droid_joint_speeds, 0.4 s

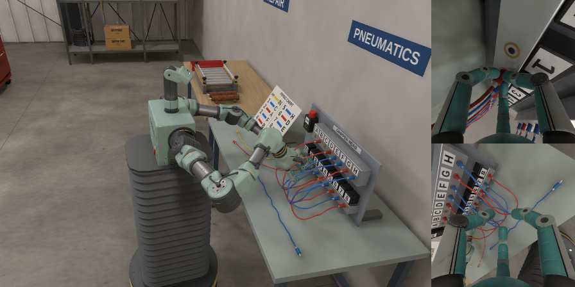R joints 145 85 -118 123 -124 95 10, 449 -432 328, 61 0 -79, -79 0 -61, 32, tips 0 -24 146, 21 12 147, -20 12 147. L joints 80 0 -111 51 18 -21 -31, 760 -111 91, 77 -49 -41, 64 54 54, 8, tips 0 7 141, 14 -7 143, -11 -6 143. Torso joints 400. Base. Camera -202 -1344 1112, 27 81 -52, 96 -29 4

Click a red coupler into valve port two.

[0.00, 0.00, 0.00, 0.00, 0.00, 0.01, 0.00, 0.78, 0.000, 0.000, 0.000, 0.000, 0.000, 0.000, 0.000, 0.000, 0.000, 0.00, 0.04, 0.04, 0.09, -0.02, -0.07, 0.02, 1.00, 0.000, -0.006, -0.004, 0.005, 0.005, 0.003, -0.005, 0.004, 0.003, 0.000, 0.000, 0.000, 0.000]
